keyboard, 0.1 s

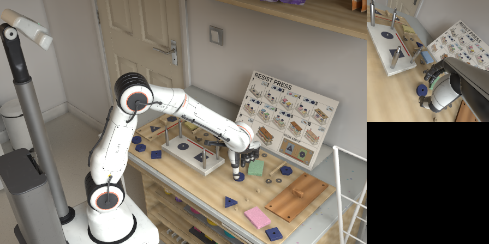R 156 1126 1319, 1 100 0, 27 0 96, 55, tips 22 28 176, 33 105 178, 9 105 178, -14 57 94, -30 56 84. Base. Camera 1185, -3 56 83, 100 5 0

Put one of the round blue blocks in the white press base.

> d1 f6
